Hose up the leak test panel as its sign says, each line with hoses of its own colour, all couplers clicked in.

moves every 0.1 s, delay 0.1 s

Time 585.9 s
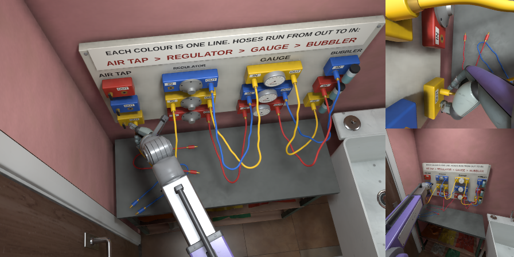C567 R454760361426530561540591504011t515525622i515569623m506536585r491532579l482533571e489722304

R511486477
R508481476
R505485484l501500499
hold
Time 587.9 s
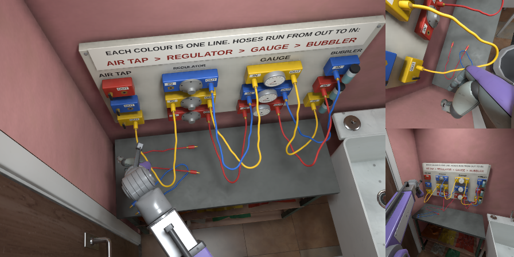C567 R449754329427551546563576515009t515528622i515567623m506536587r492531578l482532570e481712279

R506519473499487484500
R510521475499487484500
R512523477500487484500
R515524480499487484500
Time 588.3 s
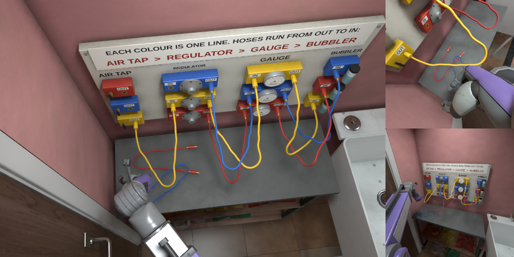C567 R450762318434568533575561527009t515528622i515567623m506536587r492531578l482532571e479715271

R516524482499487484500
R517524485499487485500
R518524486498487484500
R519523489498487484500
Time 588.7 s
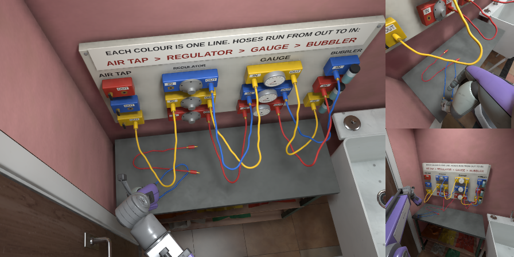C567 R457773309445581520580544541009t515528622i515567623m506536587r492531578l482532571e479722266

R519522492498487484500
R519523494498487485500
R518522496498487485500
R518521499497487485500
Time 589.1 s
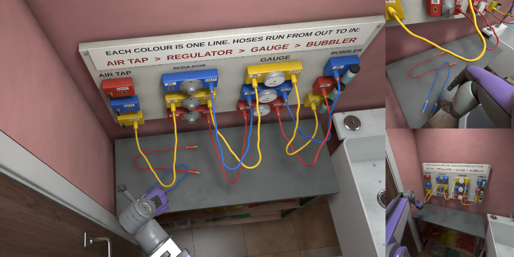C567 R464783305462592509579527555009t515528622i515567623m506536587r492531578l482532571e480730264

R518520501497487484500
R518519503497487484500
R517518505497487484500
R516516508497488485500
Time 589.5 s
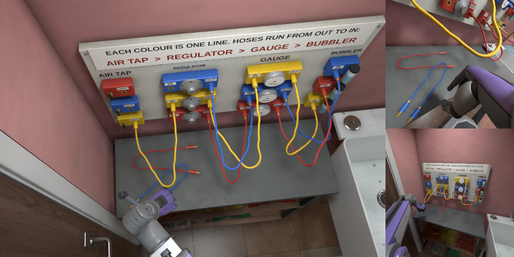C567 R472792305482598500572513568009t515528622i515567623m506536587r492531578l482532571e480737265

R515515510496488485500
R514514512496488484500
R513513514496487484500
R513512516496488484500
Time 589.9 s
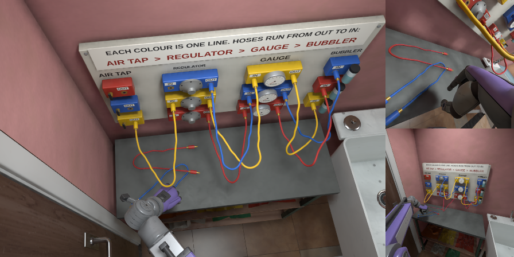C567 R479798309504600493561503579009t515528622i515567623m506536587r492531578l482532571e479744269

R512511517495488484500
R511510519495488484500
R510508521495488485500
R509507523495489484500
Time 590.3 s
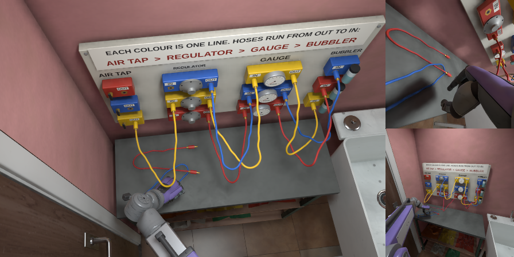C567 R484803315528595488546497589009t515528622i515567623m506536587r492531578l482532571e476750276

R508506525495489484500
R507505527495489484500
R507505527494489484500
R507505527494490485500
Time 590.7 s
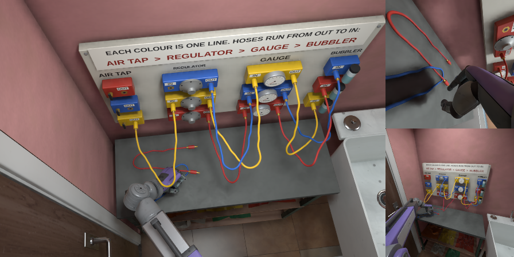C567 R488805325550585487531496595009t515528622i515567623m506536587r492531578l482532571e473756285

R507504524495491487500
R507504520496493489500
R507505514497495492500
R505503508499497496500
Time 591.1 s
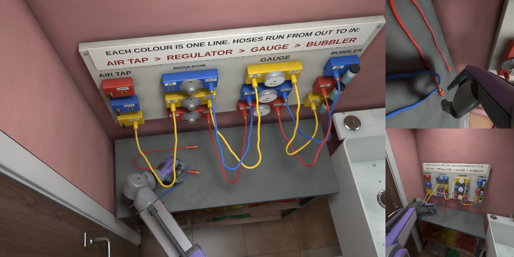C567 R491807335567573488518500598009t515528622i515567623m506536587r492531578l482532571e470762294

hold
hold
hold
R505506503500499500500
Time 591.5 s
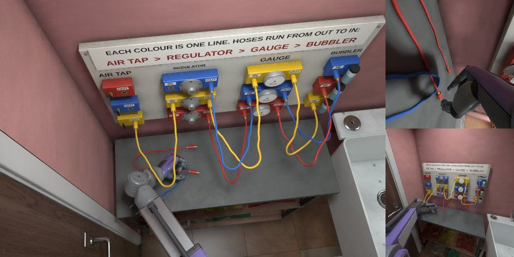C567 R492808338570570489516500599009t515528622i515567623m506536587r492531578l482532571e470764296

R510513506500498500500
R514516506
R515515503
R513513500500499500500
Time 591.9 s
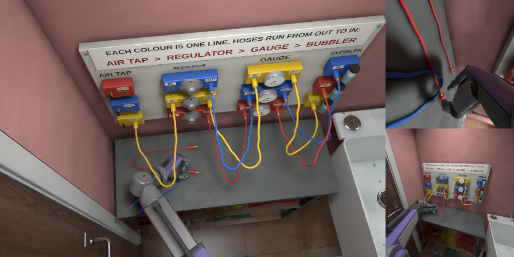C567 R496813340571570490514500599009t515528622i515567623m506536587r492531578l482532571e473767297

R511509499
R507504499
hold
hold
